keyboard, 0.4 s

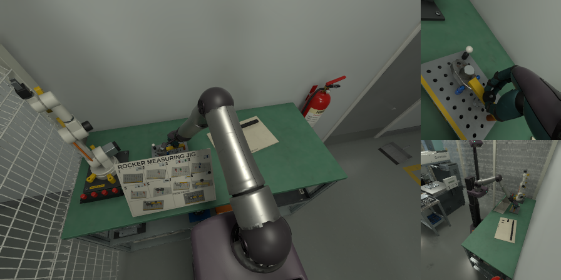R -203 838 594, -1 100 -1, -63 0 78, 16, tips 11 38 123, 25 68 125, 6 71 125, -10 41 58, -21 40 53. Base. Head -11 53. Camera 927, 0 80 60, 100 0 0

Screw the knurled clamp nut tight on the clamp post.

> a3 f1 s1 e26 x16 thumb 3 6 -6 index -1 -4 -2 middle -1 -4 -3 ring -1 1 -1 little 0 1 -1
